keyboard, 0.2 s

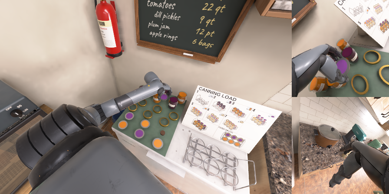R 626 298 -112, 2 100 1, 97 -2 25, 96, tips 17 -13 122, 29 106 123, 6 107 125, -18 107 121. L 132 601 536, 1 100 0, -85 1 -53, 64, tips 17 -6 123, 27 -85 124, 6 -86 125, -13 -41 65. Base. Camera 740, 0 75 66, 100 0 0

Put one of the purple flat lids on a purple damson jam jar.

L> d3 r11 w44 q4 x15
